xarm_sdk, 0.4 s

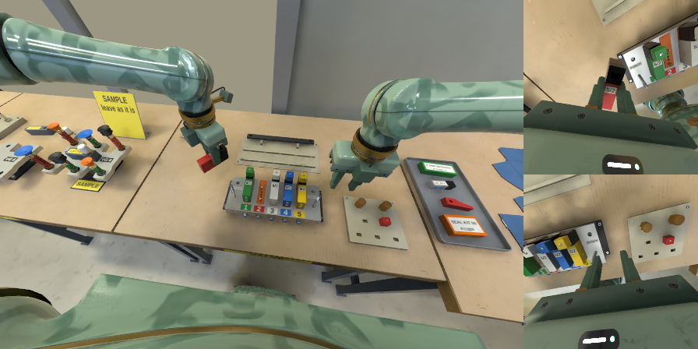R 406 -159 134, 0 1 -100, -1 -100 -1, 34. L 448 179 139, 1 1 -100, -65 -76 -1, 21. Base. Camera 157 9 496, 57 7 -82, 13 -99 0
right.set_servo_cartesian([406.5, -158.7, 134.2, -179.6, -0.1, -0.6])
right.set_gripper_position(261)
left.set_servo_cartesian([448.0, 178.5, 139.5, -179.4, 0.1, -40.8])
left.set_gripper_position(165)
base.move(0.0, 0.0, 0.0)

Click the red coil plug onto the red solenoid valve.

right.set_servo_cartesian([387.1, -239.8, 117.0, -180.0, 0.0, -0.6])
left.set_servo_cartesian([427.9, 88.9, 153.3, -179.9, -0.4, -14.0])
left.set_gripper_position(2)
base.move(0.1, 0.1, 0.0)
